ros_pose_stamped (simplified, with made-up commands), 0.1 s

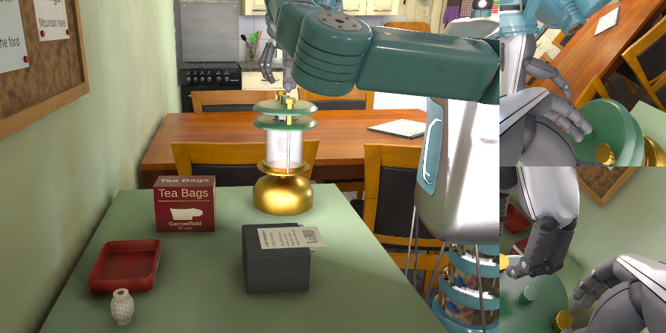R 488 -81 316, 0 0 -100, 94 35 0, 38, tips 15 20 124, 24 73 125, 6 73 125. L 453 28 315, -1 0 -100, -11 99 0, 38, tips 15 -20 124, 24 -73 125, 6 -73 125. Base. Camera 312 959 441, 23 -92 -32, -97 -24 0
right_pose: {position: {x: 0.4877, y: -0.0812, z: 0.3161}, orientation: {x: -0.570, y: -0.822, z: -0.001, w: 0.000}}
right_gripper: {position: 0.0379}
right_thumb: {thumb_x: 0.0153, thumb_y: 0.0203, thumb_z: 0.1241}
right_index: {index_x: 0.0237, index_y: 0.0731, index_z: 0.1253}
right_middle: {middle_x: 0.0060, middle_y: 0.0732, middle_z: 0.1253}
left_pose: {position: {x: 0.4531, y: 0.0276, z: 0.3149}, orientation: {x: 0.053, y: -0.999, z: -0.001, w: 0.003}}
left_gripper: {position: 0.0381}
left_thumb: {thumb_x: 0.0152, thumb_y: -0.0201, thumb_z: 0.1243}
left_index: {index_x: 0.0237, index_y: -0.0731, index_z: 0.1253}
left_middle: {middle_x: 0.0059, middle_y: -0.0733, middle_z: 0.1253}
base: {forward: 0.0000, left: 0.0000, turn_left: 0.000}

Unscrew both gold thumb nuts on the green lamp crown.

right_pose: {position: {x: 0.4865, y: -0.0805, z: 0.3001}, orientation: {x: -0.713, y: -0.701, z: -0.001, w: 0.000}}
right_gripper: {position: 0.0382}
right_thumb: {thumb_x: 0.0153, thumb_y: 0.0208, thumb_z: 0.1244}
right_middle: {middle_x: 0.0060, middle_y: 0.0734, middle_z: 0.1254}
left_pose: {position: {x: 0.4543, y: 0.0279, z: 0.2979}, orientation: {x: -0.134, y: -0.991, z: -0.002, w: -0.002}}
left_gripper: {position: 0.0383}
left_thumb: {thumb_x: 0.0154, thumb_y: -0.0207, thumb_z: 0.1244}
left_index: {index_x: 0.0236, index_y: -0.0732, index_z: 0.1252}
left_middle: {middle_x: 0.0059, middle_y: -0.0735, middle_z: 0.1253}
